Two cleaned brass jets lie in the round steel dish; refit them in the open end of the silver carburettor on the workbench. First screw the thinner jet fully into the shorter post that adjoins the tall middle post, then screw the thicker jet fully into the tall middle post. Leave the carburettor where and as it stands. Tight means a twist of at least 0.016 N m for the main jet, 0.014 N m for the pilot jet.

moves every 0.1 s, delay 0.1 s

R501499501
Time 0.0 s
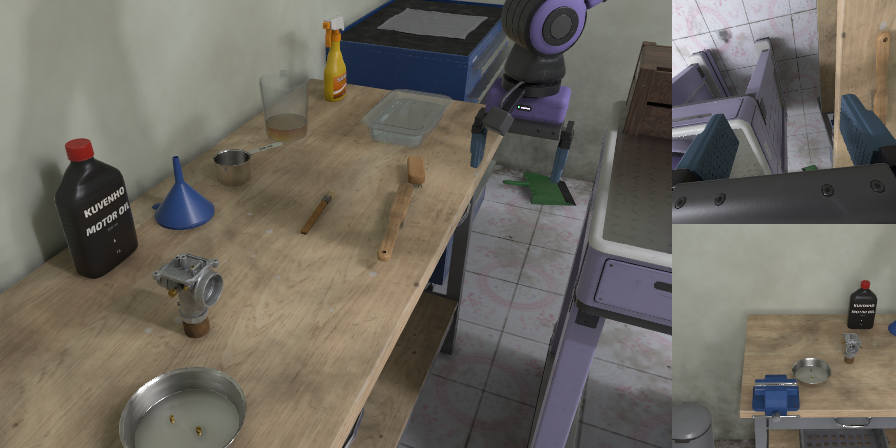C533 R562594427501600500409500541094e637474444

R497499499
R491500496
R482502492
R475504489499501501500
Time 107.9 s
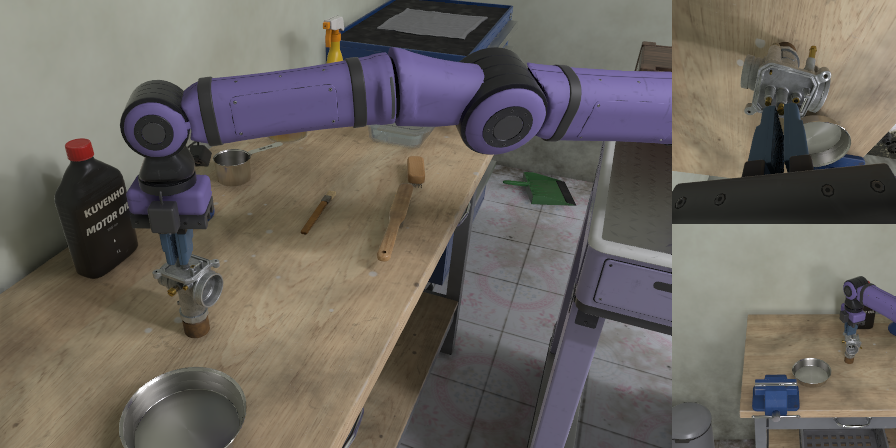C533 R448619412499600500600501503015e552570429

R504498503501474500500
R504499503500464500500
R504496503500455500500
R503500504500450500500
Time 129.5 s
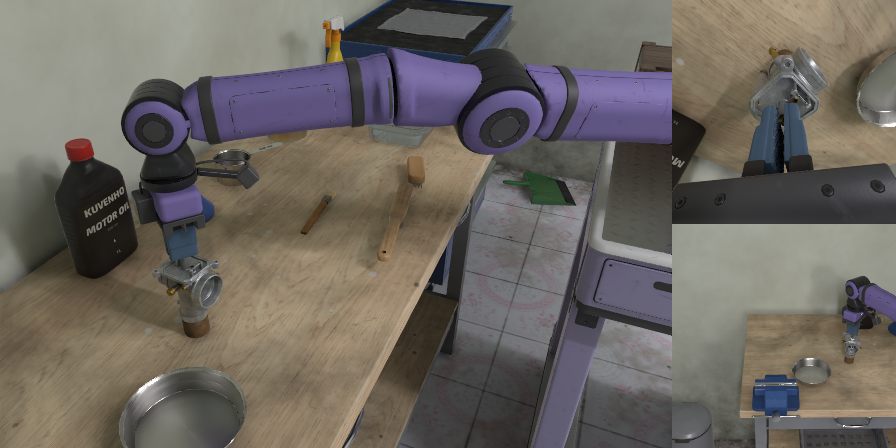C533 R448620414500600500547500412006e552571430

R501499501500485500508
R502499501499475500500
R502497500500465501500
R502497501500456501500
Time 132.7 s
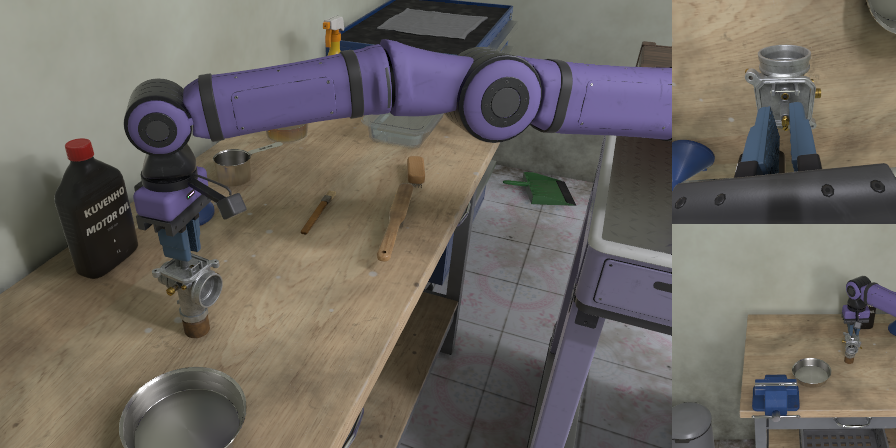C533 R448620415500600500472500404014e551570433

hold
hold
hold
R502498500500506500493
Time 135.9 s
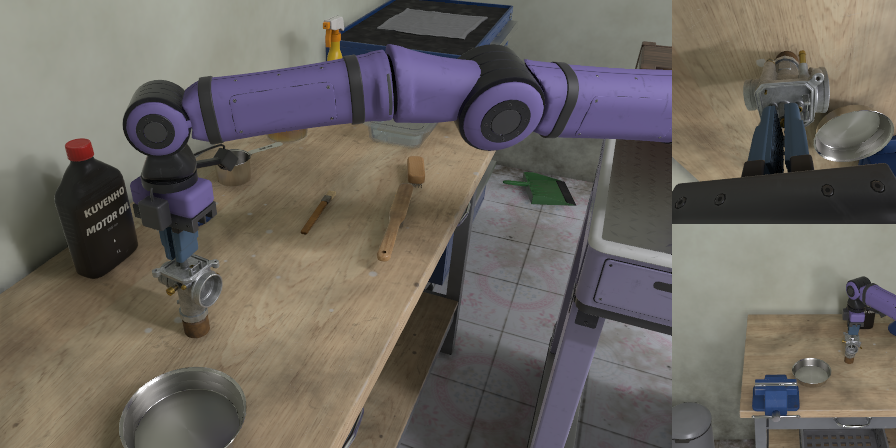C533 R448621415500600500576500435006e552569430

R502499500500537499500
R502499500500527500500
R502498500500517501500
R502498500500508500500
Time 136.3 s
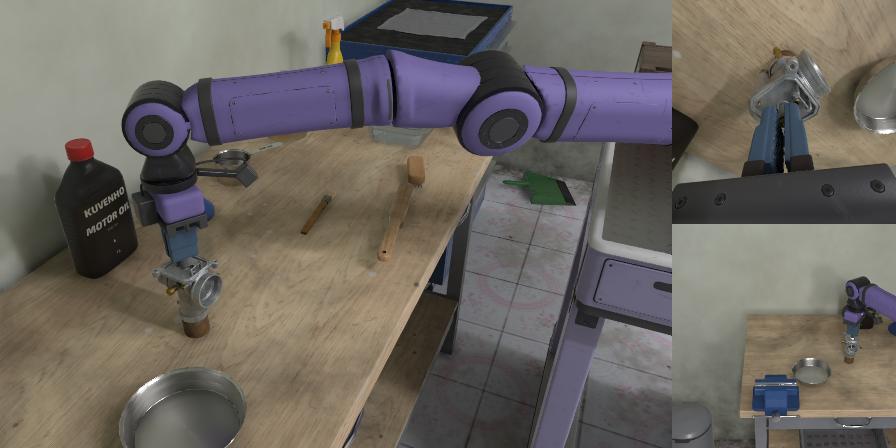C533 R448621415500600500548500413006e552570430

hold
hold
hold
R502498500500500501510
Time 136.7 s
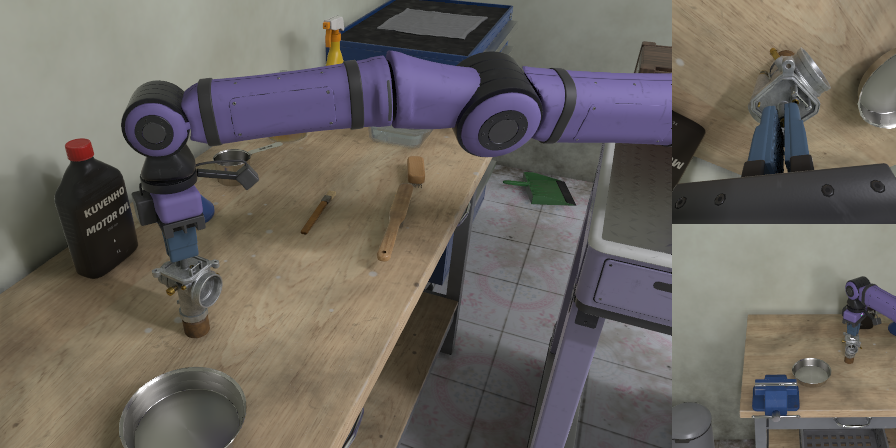C533 R448621415500600500548500412006e551572430

R502498500500500501508
hold
hold
R501498501499496500500
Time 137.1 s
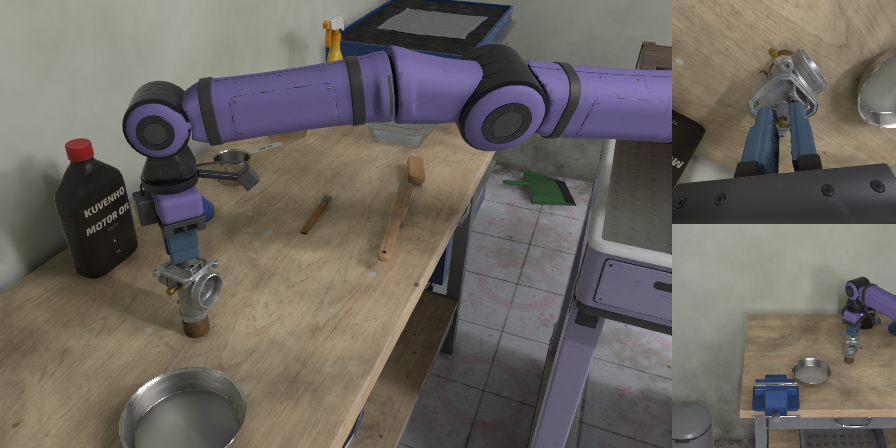C533 R448621414499600500548501412014e552569429

R502498501500490500500
R502498501500481500500
R502496500500470500500
R502498502500461500500
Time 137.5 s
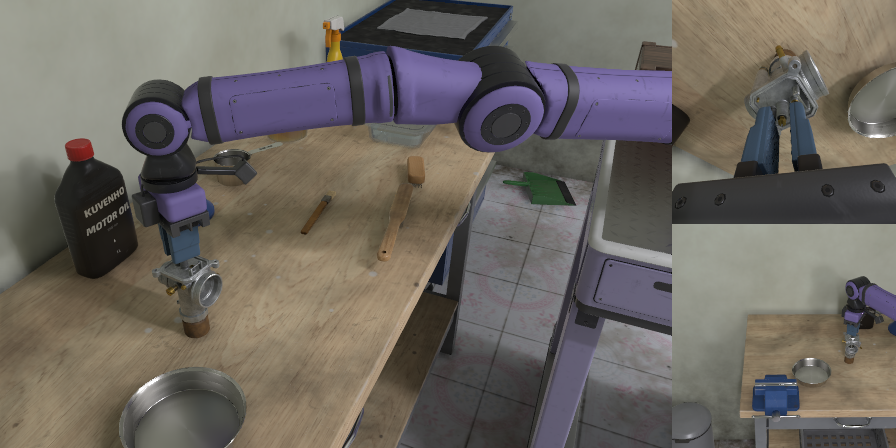C533 R448620415500600500570500429014e552571430

R502498500500453500500
R502498500500449501500
R502499501500448501500
R502496501500448501500
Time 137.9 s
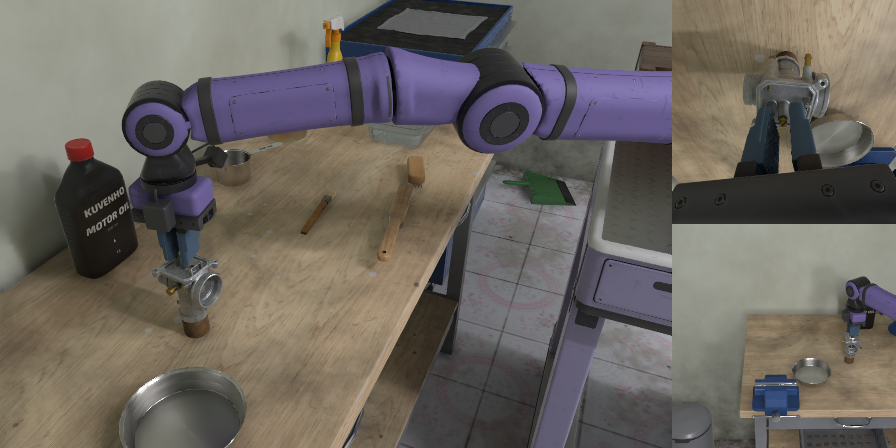C533 R448620414500600500600500495014e552569430

R502499501501448500500
R502498501501448500500
R502499500500447500500
R502499501500448501500
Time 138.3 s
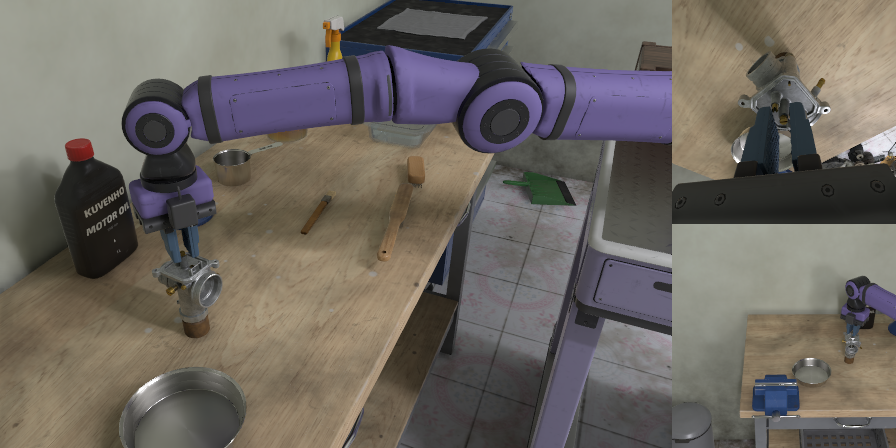C533 R448620414500600500574500568014e551571431

R502498501500449501500
R502497501500448500500
R501499501500448500500
R502499501500448501500
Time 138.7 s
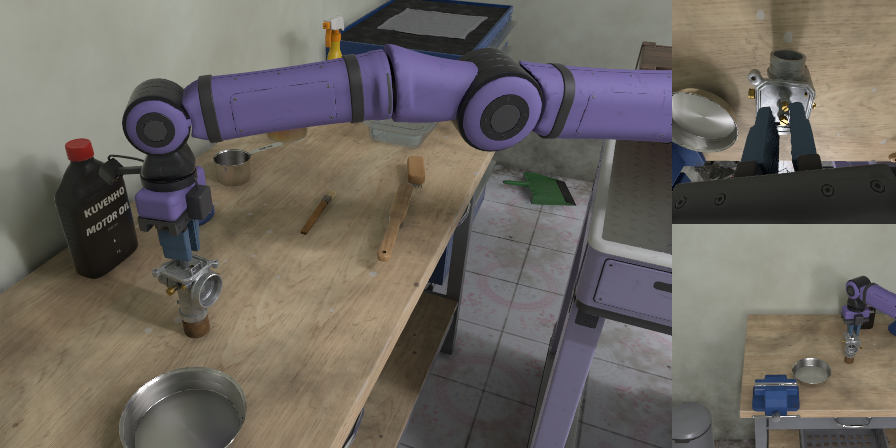C533 R448620415500600500505500600014e551571432

R502497500500448501500
R502497500501448501500
R502499500501447500500
R502498501501448500500
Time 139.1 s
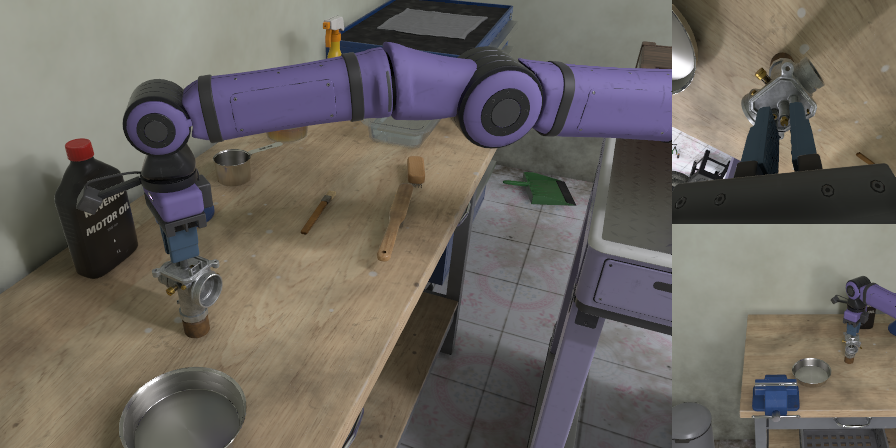C533 R448620414500600500426500567014e551570432

R502499501500448500500
R502498501500448501500
R502498501500448501500
R502498501500448500500
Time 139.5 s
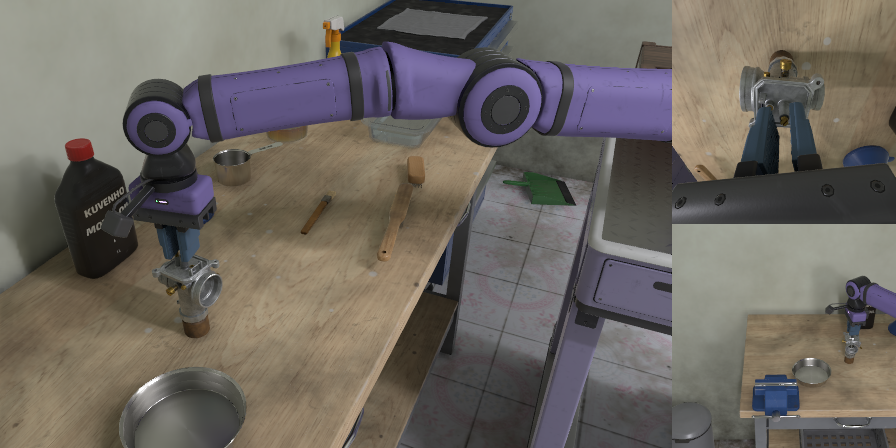C533 R448620415500600500400500505014e551569433

R501499500500448500500
R502499501500448501500
R502498501500448501500
R502497501501451501500
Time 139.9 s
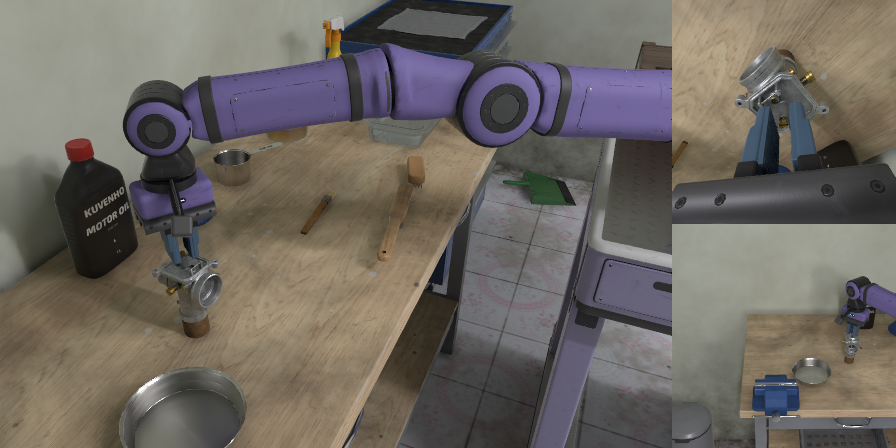C533 R448620415500600500426500433014e551570433

R502500499500456500500
R502498501500465500500
R502500501500476500500
R502499500500486501500
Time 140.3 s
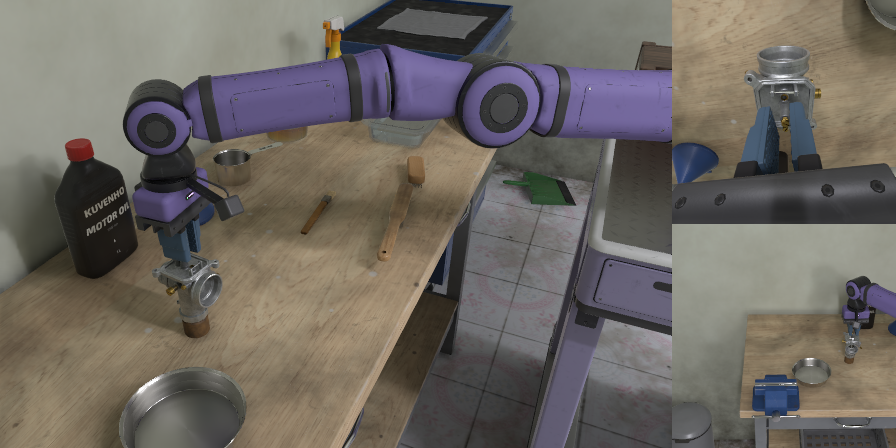C533 R448620415500600500470500405014e551571433

hold
R501497501500499500500
hold
R502499500
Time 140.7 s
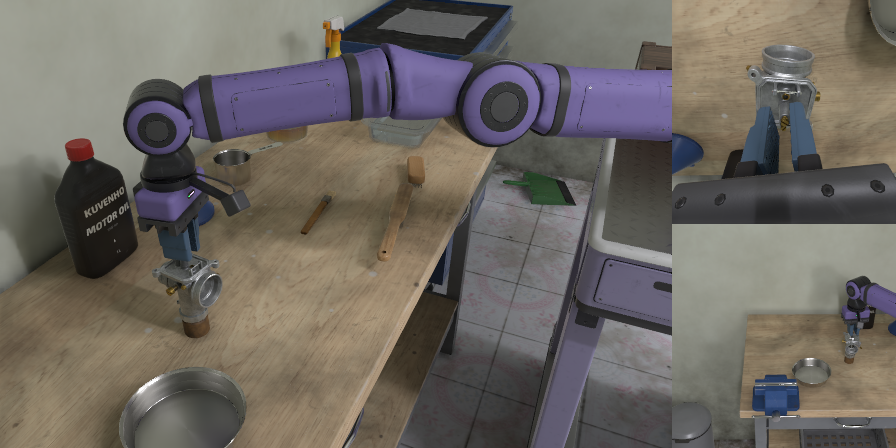C533 R448621415500600500475500403014e551572433

hold
R501497501500500501500
R501497501
hold
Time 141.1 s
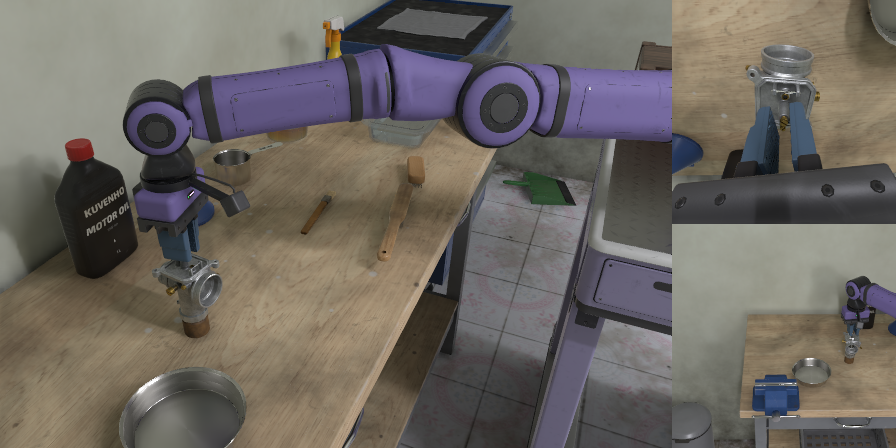C533 R448620415499600500475500403014e551570433

hold
hold
R502498501500506500493
R502498501500513500500
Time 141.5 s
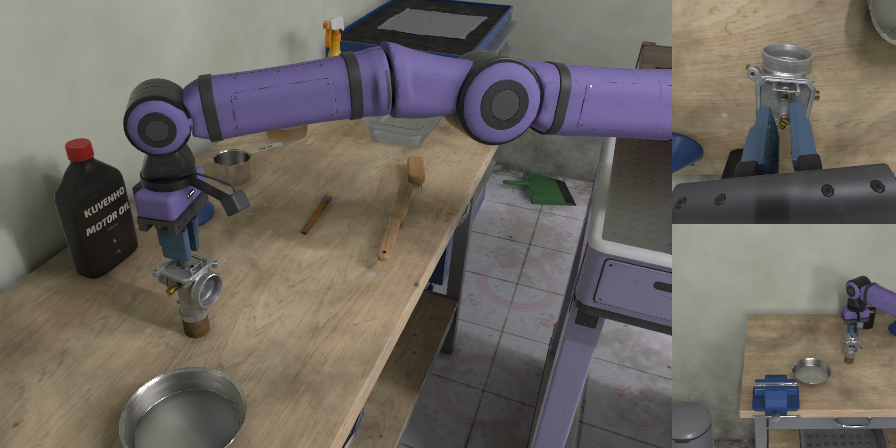C533 R448620415499600500472500404010e551570433

R502498501500522500500
R502499501500532500497
R502499500499542500500
R502499500499549500500
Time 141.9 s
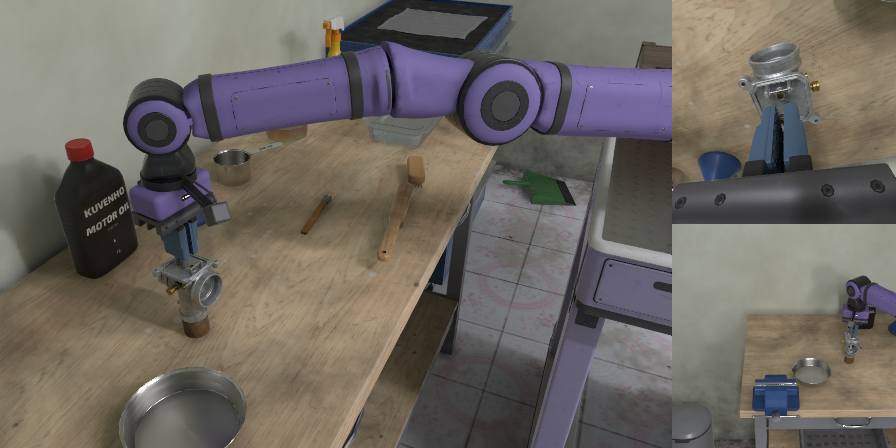C533 R448620415499600500432500427005e551570433

R502500501499552500507
R502500501499553499500
R502500501500553499500
R502500500500553500500
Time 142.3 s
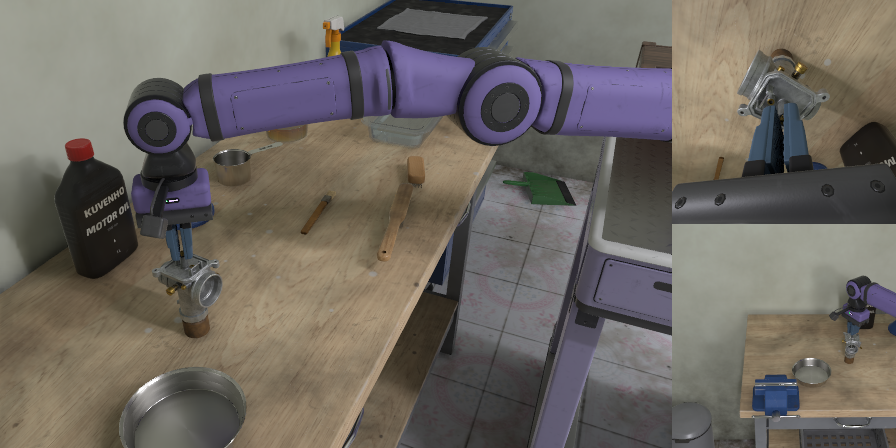C533 R448620415500600500400500497006e551571432

R502500500499553500500
R502500501499553500500
R502500500500553499500
R502500500500553499500
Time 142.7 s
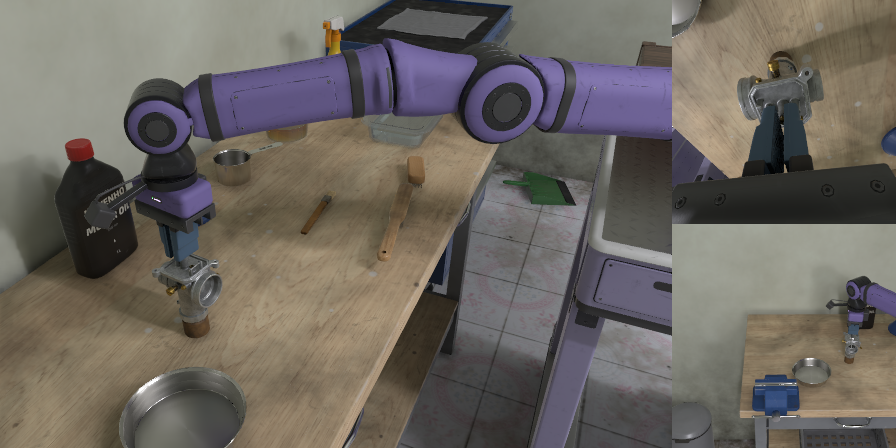C533 R448620415500600500429500570006e551570432

R502500500499552500500
R502500500499553500500
R501500500499554500500
R501500500500554500500
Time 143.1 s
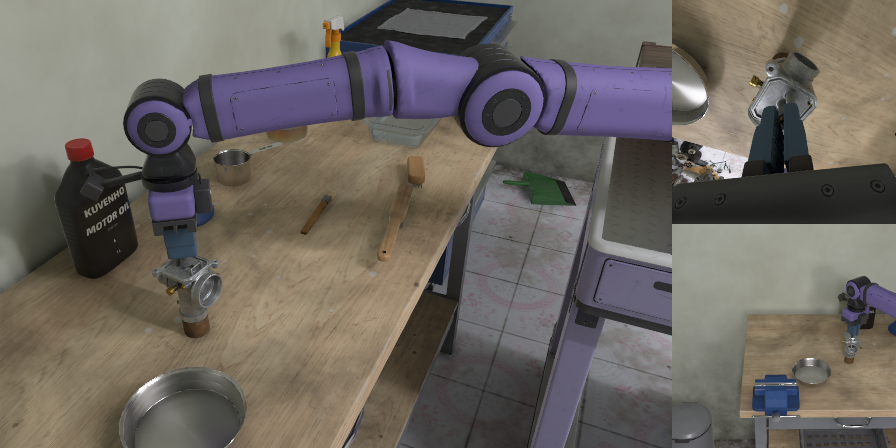C533 R448620415499600500500500600006e552569431

R502500500500552500500
R502500500499552500500
R501500501499554500500
R501500500499554500500
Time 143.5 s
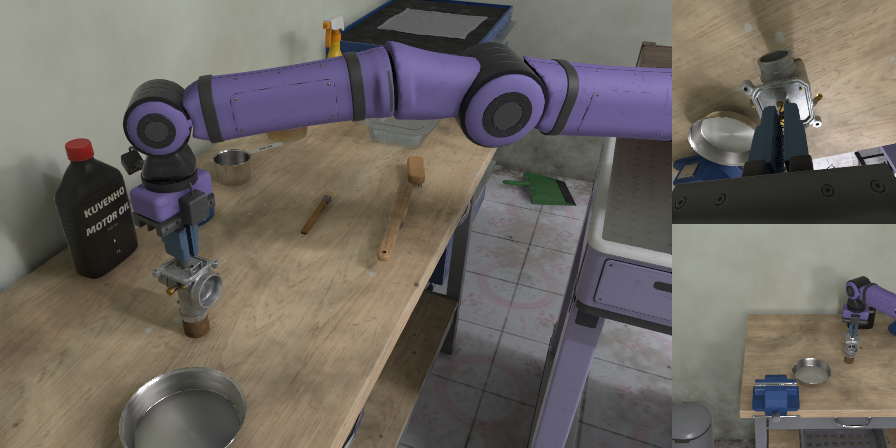C533 R448620414499600500578500562006e552569431

R501500500499553500500
R502500500499553500500
R502500501499553499500
R501500500499553499500
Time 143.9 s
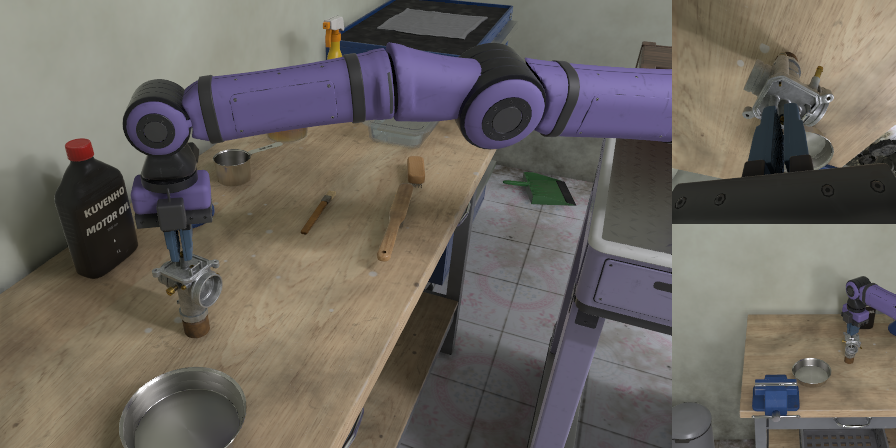C533 R448620414499600500600501497006e552570430

R501500501500552500500
R502500500500553500500
R502499500500546500500
R502499500499538500500
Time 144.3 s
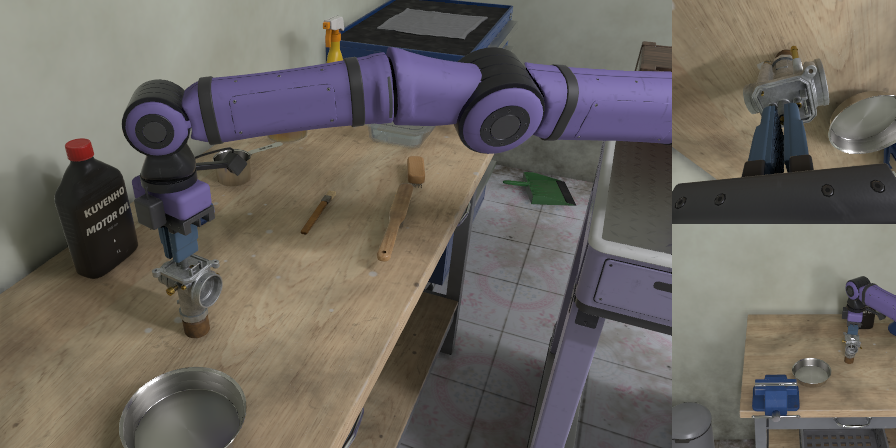C533 R448620414499600500567501425006e552571430

R502499501499527500500
R502499501500517500500
R501499500500508500500
hold
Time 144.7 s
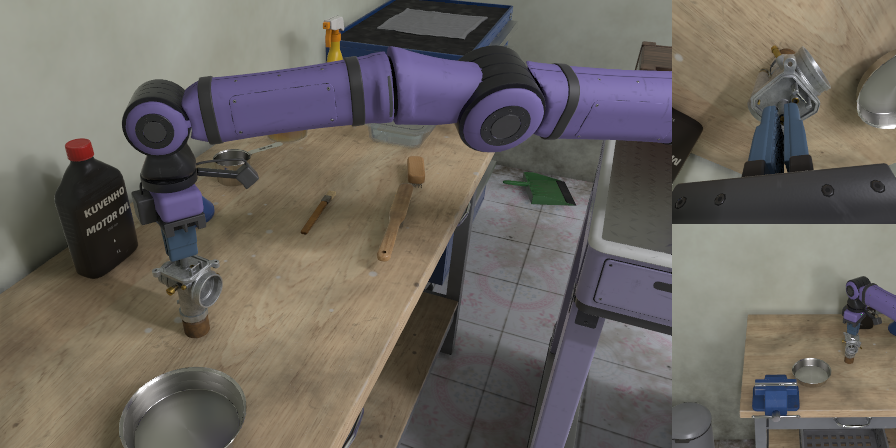C533 R448620414499600500548500412006e552571430

R502499501
R502499501500500500500
hold
hold
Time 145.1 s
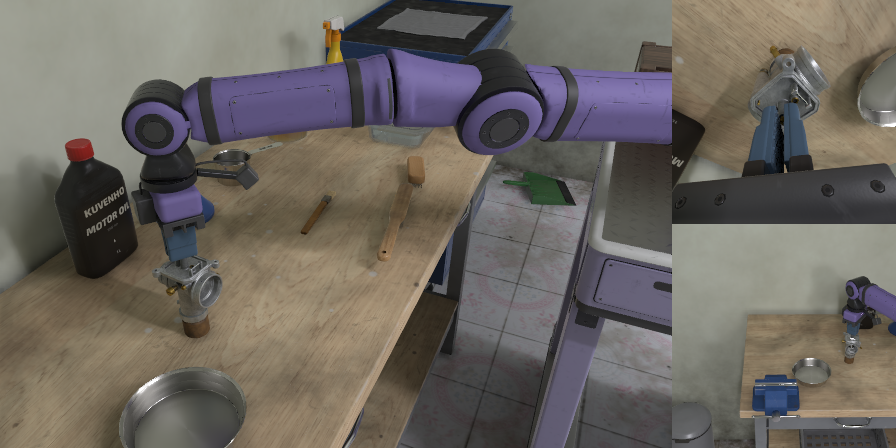C533 R448620415499600500548500412006e552571430

R502498500500493500510
R502498500500485500508
R502497501500474500500
R502497501500463501500
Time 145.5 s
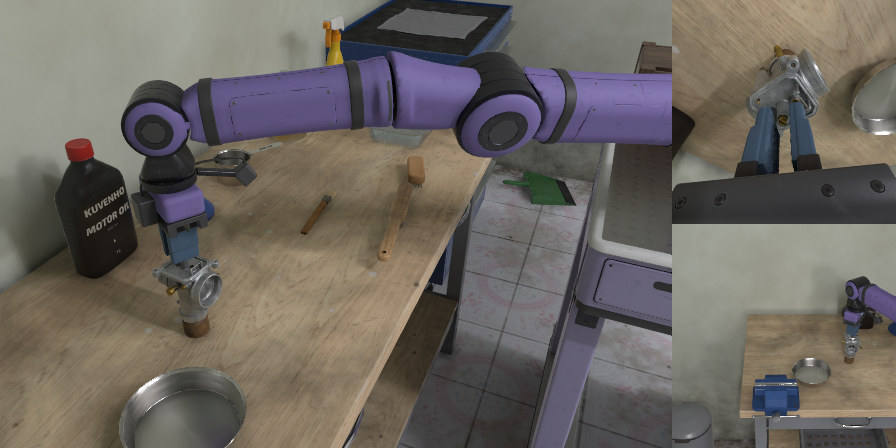C533 R448620415500600500571500430014e551572430

R502497501500455501500
R502497500500450500500
R502499501501448500500
R502499501501447501500
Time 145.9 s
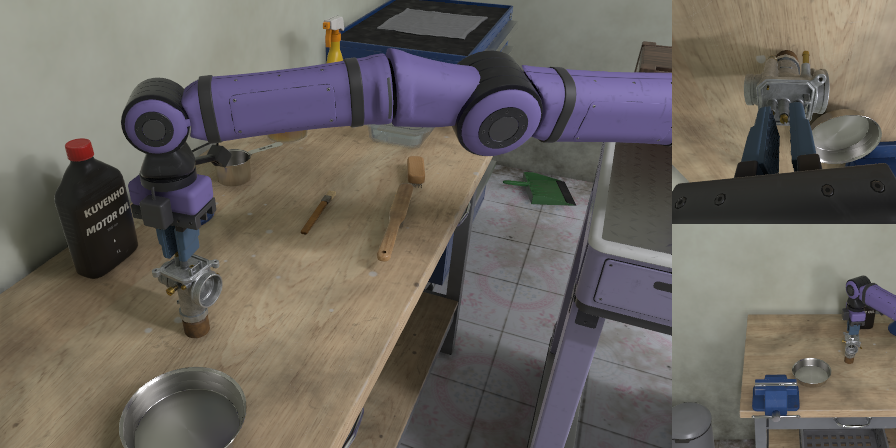C533 R448621415500600500599500488014e551571430

R502496500500446501500
R502499501500447500500
R502499501500446500500
R502499501501446500500
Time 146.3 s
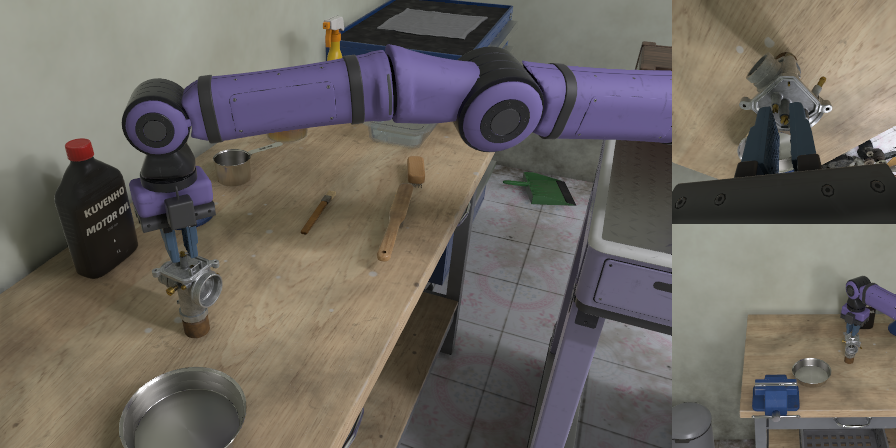C533 R448620414500600500571500571014e552570431

R502499501501448500500
R502499501500447500500
R502497501500446501500
R502498501500446501500
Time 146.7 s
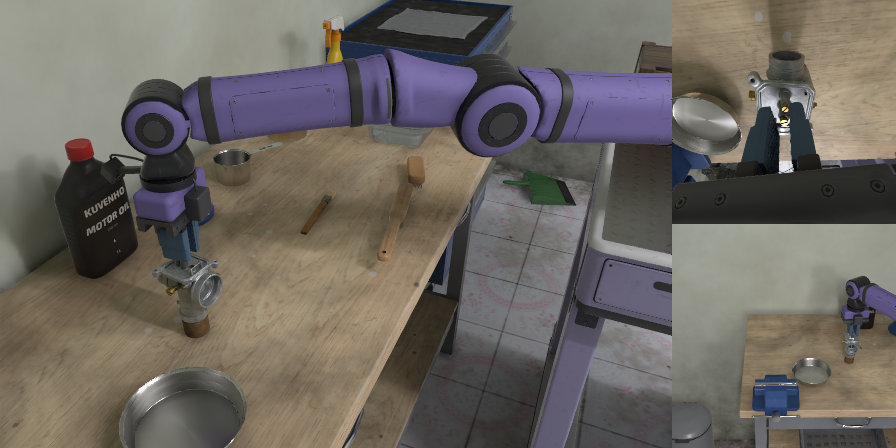C533 R448620415500600500498500600014e551571431

R502497500500447500500
R502500501501447500500
R502500500500446501500
R502497500500448501500
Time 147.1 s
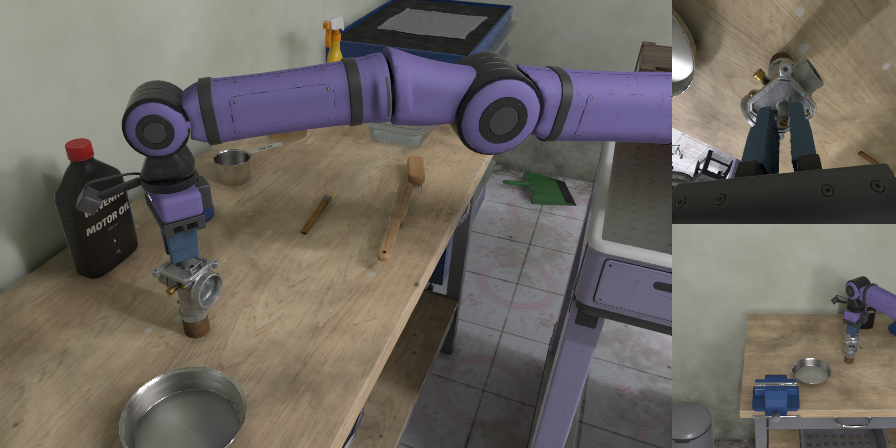C533 R448620415500600500434500575014e551570432

R502499500500452500500
R502499500501459500500
R502499501500469500500
R502498501500480501500
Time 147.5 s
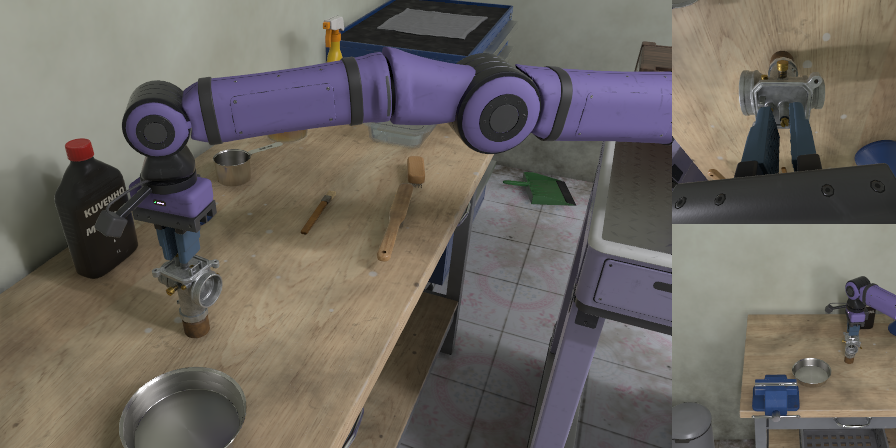C533 R448620414500600500403500523014e551572432

R502499501500490501500
hold
hold
hold
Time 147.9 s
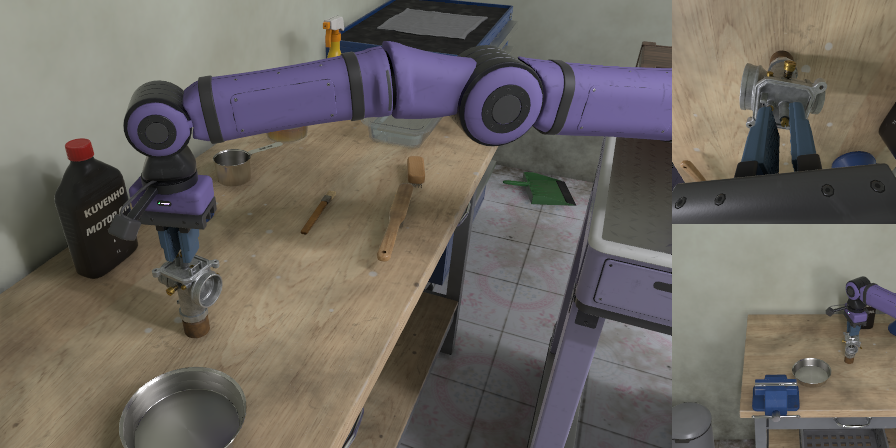C533 R448621414500600500401500515014e552569432

R502497501
R501496502
hold
hold
hold
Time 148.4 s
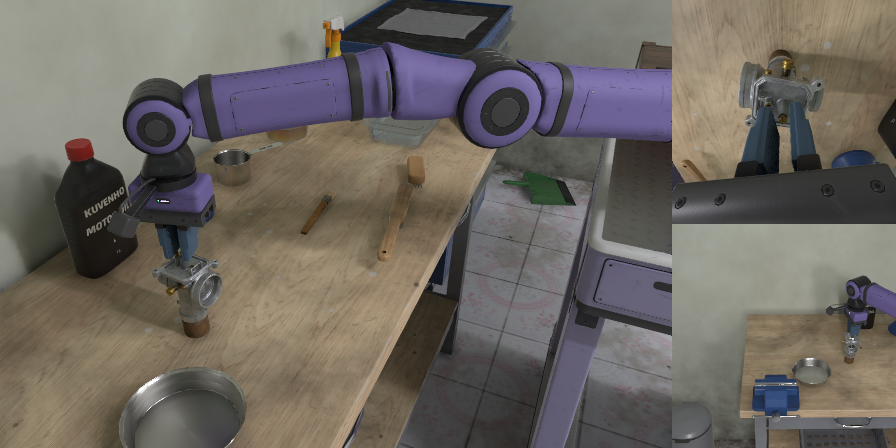C533 R448620415500600500401500515014e551570432

R502499500
R502500500
hold
hold
R502498501
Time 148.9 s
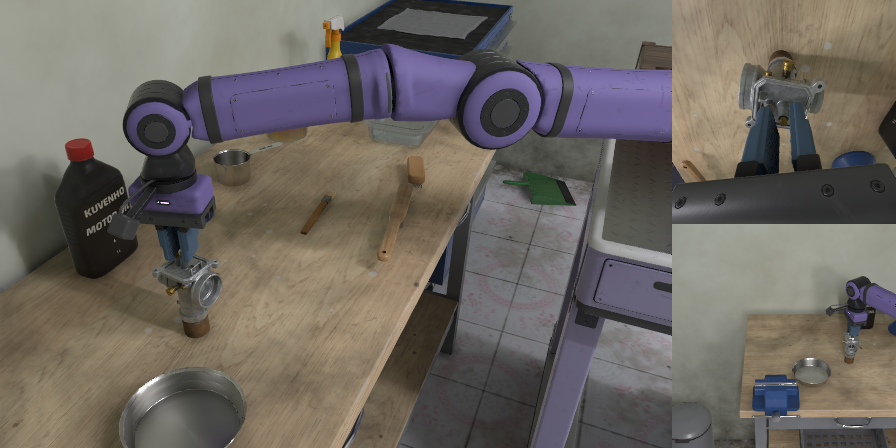C533 R448621415500600500401500515014e551570432

hold
hold
hold
R502497500
hold
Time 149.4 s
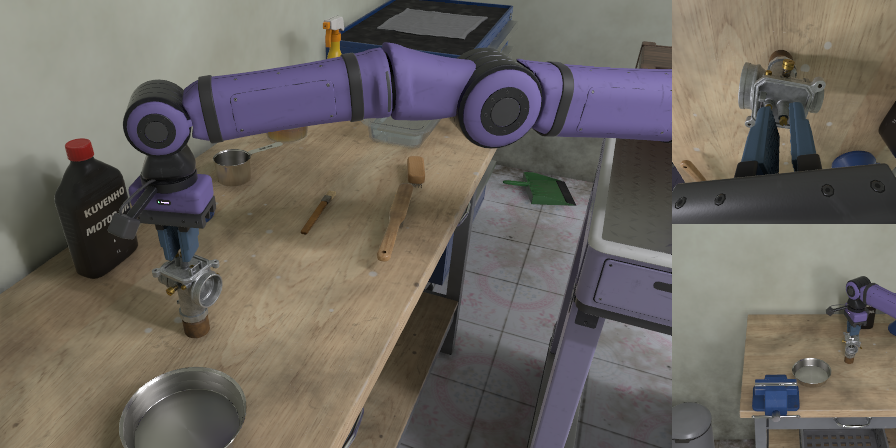C533 R448620415500600500401500515014e551570432

hold
R502498501
hold
R502498501500500500486
hold
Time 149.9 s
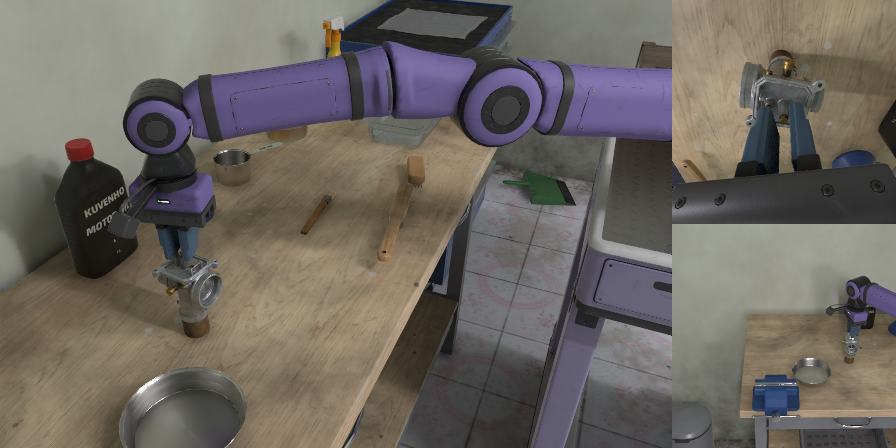C533 R448620415500600500401500515006e551570432

hold
hold
R502498501500501500500
R502499501500505500500
R501499500500510500500
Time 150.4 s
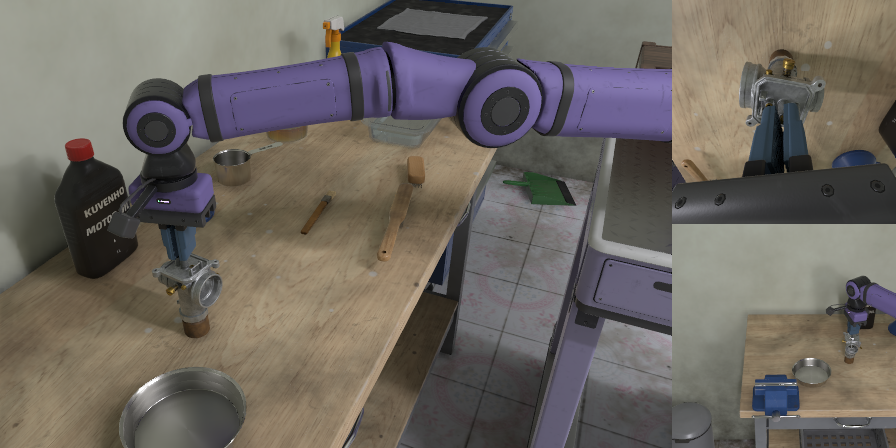C533 R448620415500600500402500518005e551570432

R501499500500519500500
R502500500500528500500
R502500501500537500500
R502500500499543500500
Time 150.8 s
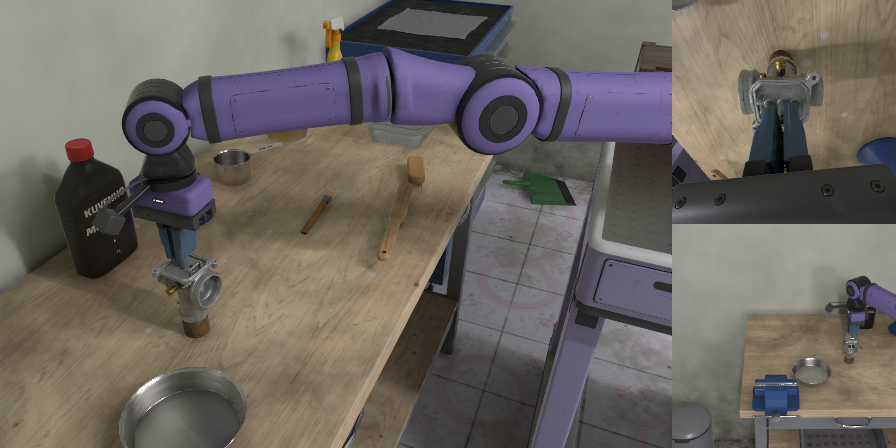C533 R448620415500600500412500548005e551572432

R501500500499546500500
R501500501500546500500
R502500500500545500500
R502500500500546500500
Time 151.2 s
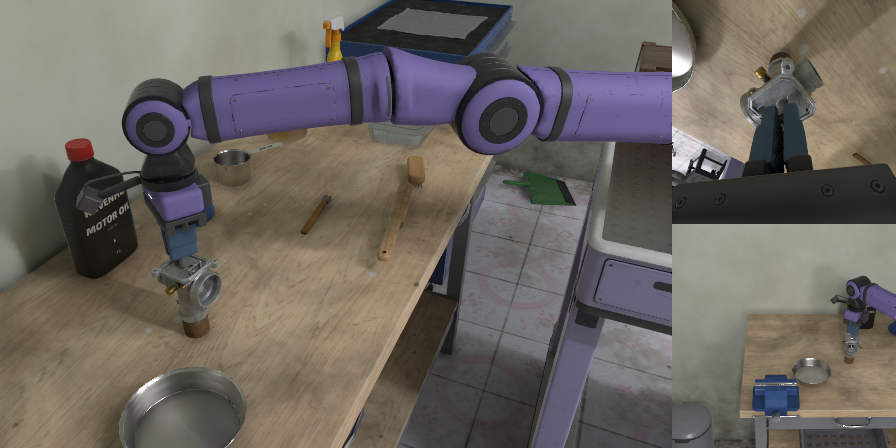C533 R448620415500600500463500593005e551571432

R501499501499545500500
R501499501499545500500
R502499501500540500500
R502499500500532500500
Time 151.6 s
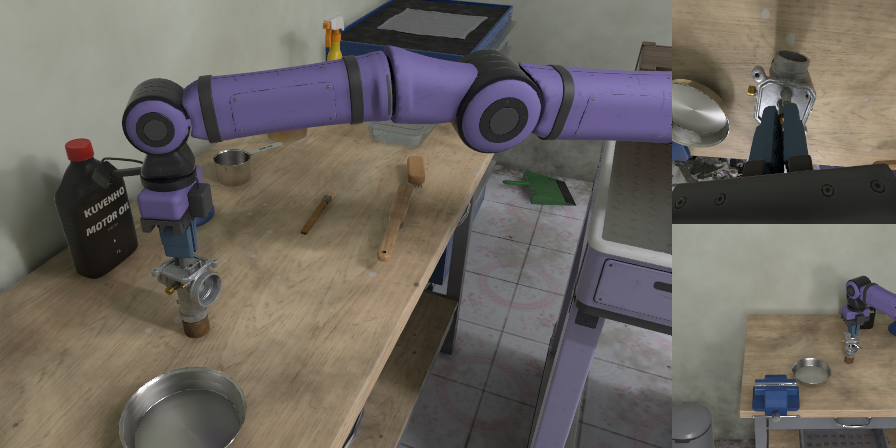C533 R448620415500600500528500596005e551571431

R502498501500523500500
R502498501500515500500
R501498500500507500500
hold
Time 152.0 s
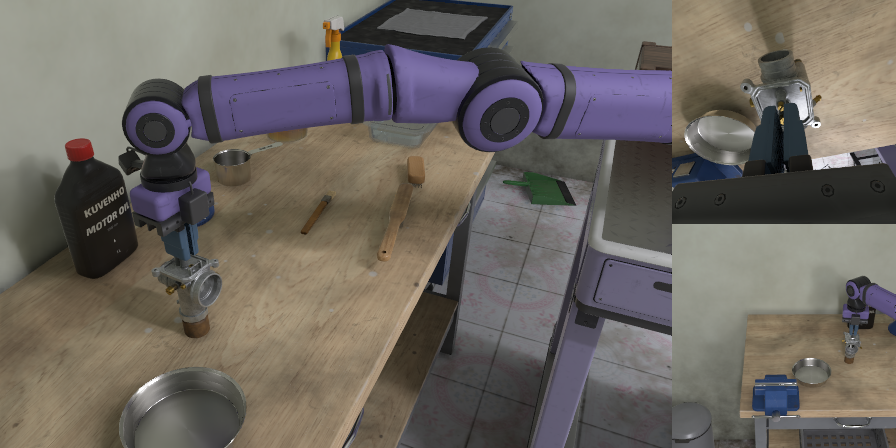C533 R448620415500600500556500583005e551572431

R502498501
hold
hold
R501499501500504500500
